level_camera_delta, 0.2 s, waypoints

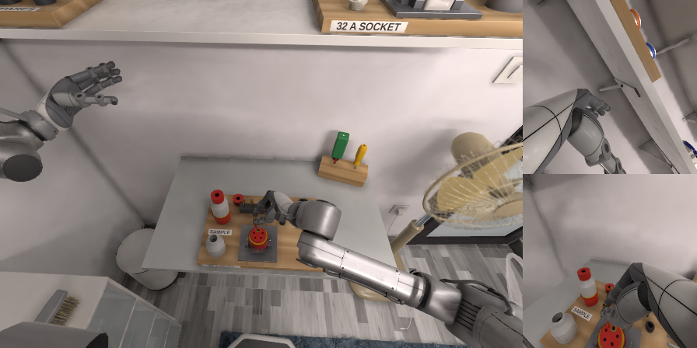R -13 635 359, -61 79 -7, -12 0 99, 0, tips 17 40 134, 17 59 136, 7 48 68, -11 46 60. L -334 277 492, 94 -10 33, 33 3 -94, 104, tips 9 10 133, 25 -112 135, 7 -113 135, -11 -113 131. Camera 817, 0 77 64, 100 0 0

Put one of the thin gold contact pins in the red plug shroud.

R495502492500500500500t502507498i501492497m500500500r500500500 L500500500500500500500
